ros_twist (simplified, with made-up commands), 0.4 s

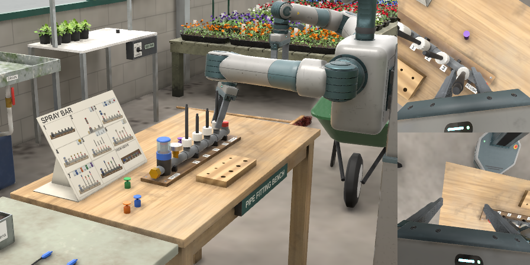R 473 -381 269, 0 0 -100, 0 100 0, 128. L 636 -103 96, 22 18 -96, 63 -77 0, 48. Base. Camera -354 2110 842, 41 -86 -31, -90 -44 0

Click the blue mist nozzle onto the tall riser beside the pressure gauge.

right_twist: {linear: {x: 0.000, y: 0.000, z: 0.000}, angular: {x: 0.00, y: 0.00, z: 0.00}}
right_gripper: {position: 0.128}
left_twist: {linear: {x: 0.001, y: 0.000, z: 0.000}, angular: {x: -0.01, y: 0.00, z: 2.18}}
left_gripper: {position: 0.048}
cmd_vel: {linear: {x: 0.000, y: 0.000}, angular: {z: 0.000}}
